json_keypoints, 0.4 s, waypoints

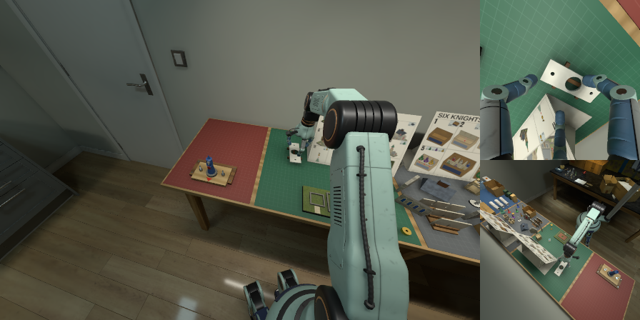R 555 -276 96, 3 -1 -100, 90 -44 3, 80, tips 0 -48 147, 41 24 146, -41 24 146. Base. Camera 51 187 656, 66 -19 -73, -28 -96 0
{"arm": {"points": [551.1, -274.6, 215.4, 510.4, -253.9, 93.8, 599.8, -298.1, 97.2], "thumb": [0.0, -48.1, 146.9], "index": [41.1, 24.3, 146.2], "middle": [-41.5, 24.1, 146.4]}, "base": [0.0, 0.0, 0.000]}

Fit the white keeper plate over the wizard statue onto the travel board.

{"arm": {"points": [548.0, -274.6, 141.2, 507.5, -254.3, 19.4, 597.2, -298.5, 23.3], "thumb": [0.0, -48.3, 146.9], "index": [41.2, 24.4, 146.2], "middle": [-41.6, 24.2, 146.7]}}
